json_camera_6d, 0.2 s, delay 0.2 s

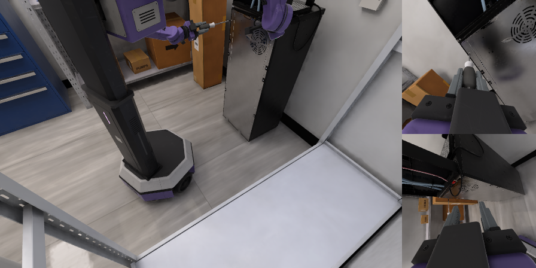R 288 -430 795, 24 -31 92, 41 89 19, 47. L 24 -637 1148, 86 -40 32, 37 92 15, 29. Base. Camera 1312, -3 -65 -76
{"right": {"position": [0.288, -0.430, 0.795], "rotation": [0.880, -0.328, -0.343, 0.407, 0.893, 0.191], "gripper": 0.047}, "left": {"position": [0.024, -0.637, 1.148], "rotation": [0.353, 0.005, -0.936, 0.373, 0.916, 0.145], "gripper": 0.029}, "base": [0.000, 0.000, 0.000]}

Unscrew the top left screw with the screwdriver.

{"right": {"position": [0.288, -0.430, 0.795], "rotation": [0.881, -0.328, -0.342, 0.407, 0.894, 0.191], "gripper": 0.047}, "left": {"position": [0.027, -0.639, 1.149], "rotation": [-0.027, -0.669, -0.743, 0.507, 0.631, -0.587], "gripper": 0.020}, "base": [0.000, 0.000, 0.000]}
